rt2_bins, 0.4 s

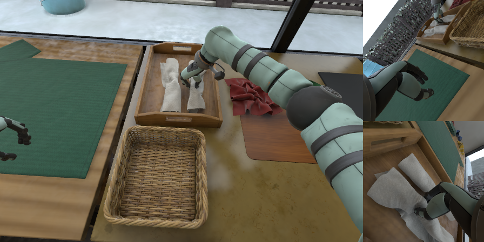R 685 -138 31, 10 -22 -97, 22 95 -20, 0, tips 13 26 104, 19 37 104, 4 40 105. L 434 294 137, 0 0 -100, -93 37 0, 22, tips 13 -22 104, 18 -57 105, 4 -56 105. Base. Head -9 39. Camera 213 -12 491, 57 -12 -81, -14 -99 4

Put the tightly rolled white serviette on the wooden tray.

0 127 126 127 170 119 127 254 128 128 128 128 128 128 128 128 128 128 128 128 128 128 128 184 128 128 128 128 128 128 128 128 128 128 128 128 128 128
